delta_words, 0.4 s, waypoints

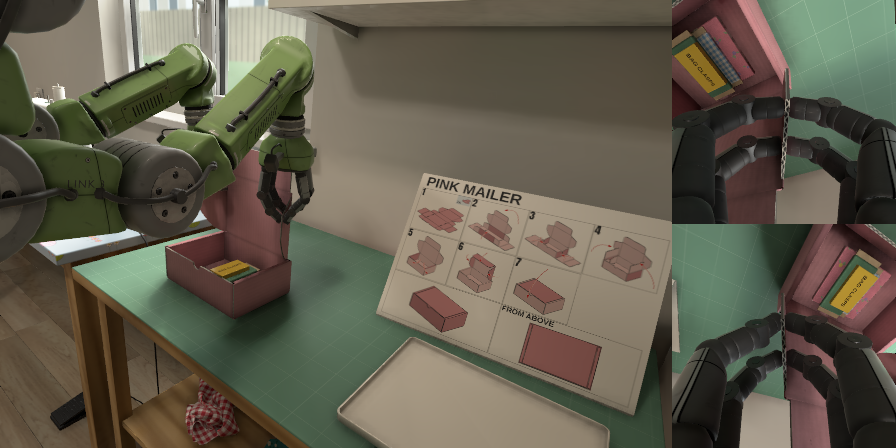R -73 231 697, 2 99 15, -99 -1 16, 0, tips 18 -7 147, 18 7 146, -18 7 147, -18 -7 146. L -249 246 839, 14 99 6, -43 1 90, 0, tips 19 8 129, 18 -6 130, -18 -7 130, -18 7 130. Base. Camera 417, 3 33 94, 100 -9 0

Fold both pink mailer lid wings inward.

R left 9 down 1 away 3 cw 17t500512494i500484492m500482491r500514493 L right 5 near 8 ccw 16t500495497i500508495m500509495r500490494 B500500500
